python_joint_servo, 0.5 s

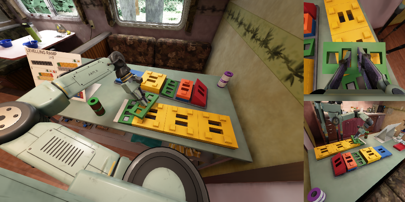R joints -90 104 90 107 -140 -88 -87, 572 146 106, -17 -57 -80, -96 29 0, 17. Torso joints 618. Base. Head 14 50. Camera 231 19 543, 62 15 -77, 24 -97 0
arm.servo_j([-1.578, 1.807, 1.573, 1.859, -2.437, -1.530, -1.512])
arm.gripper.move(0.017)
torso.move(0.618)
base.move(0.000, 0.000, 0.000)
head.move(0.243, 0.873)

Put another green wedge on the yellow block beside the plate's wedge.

arm.servo_j([-1.764, 1.803, 1.579, 2.021, -2.422, -1.343, -1.692])
arm.gripper.move(0.000)
